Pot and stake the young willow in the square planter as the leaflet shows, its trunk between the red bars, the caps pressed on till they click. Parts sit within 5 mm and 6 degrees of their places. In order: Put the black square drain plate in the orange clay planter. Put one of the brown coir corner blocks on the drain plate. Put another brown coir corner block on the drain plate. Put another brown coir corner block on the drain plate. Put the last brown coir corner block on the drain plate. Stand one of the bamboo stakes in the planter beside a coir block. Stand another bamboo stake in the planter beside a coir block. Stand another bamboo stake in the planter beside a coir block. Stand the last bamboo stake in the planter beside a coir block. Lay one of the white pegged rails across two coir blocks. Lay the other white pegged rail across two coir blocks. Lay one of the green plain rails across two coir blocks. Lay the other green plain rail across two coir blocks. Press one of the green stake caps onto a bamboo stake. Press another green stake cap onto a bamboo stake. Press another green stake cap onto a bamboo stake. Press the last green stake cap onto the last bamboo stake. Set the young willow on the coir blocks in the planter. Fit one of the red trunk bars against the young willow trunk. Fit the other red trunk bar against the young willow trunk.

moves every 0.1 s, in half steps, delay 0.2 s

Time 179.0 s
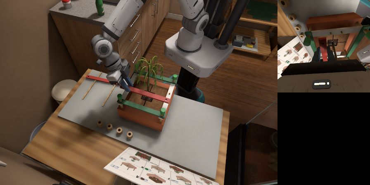C555 R488652363539591485537500593021e525547420

R504510511
hold
hold
hold
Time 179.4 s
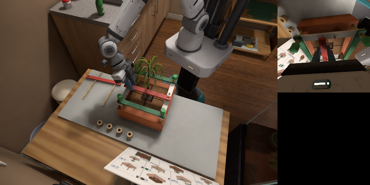C555 R490656367539591485537499593021e525547421

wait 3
R500502500
R500506500498500499500
R498510499
R498512499
R500512500
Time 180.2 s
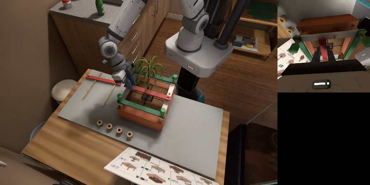C555 R490657367540591484537500593021e525547421

R502512501
hold
R500504500
R500500500
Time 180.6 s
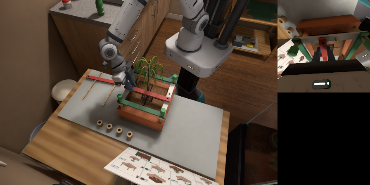C555 R490660367540591484537500593021e524548420

hold
hold
R500502500
R500506500
R500508500
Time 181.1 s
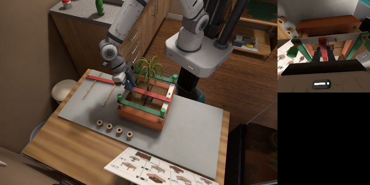C555 R490660367540591484537500593021e524548420

R500506500499498502511
hold
R500500500500500500500
hold
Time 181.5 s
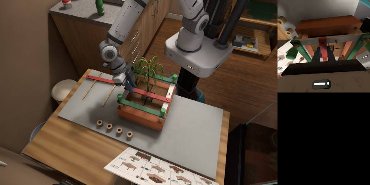C555 R490661367539591484536500593025e523549420

R499498502
R495488503
R487476507
R465470521
